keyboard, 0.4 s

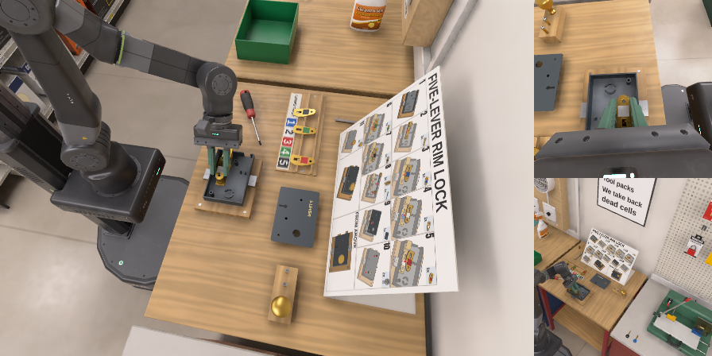R -149 707 403, -8 83 -55, -99 0 14, 24. Base. Camera 1672, -3 88 47, 100 4 0

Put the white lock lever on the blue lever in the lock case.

> a1 f11 x5
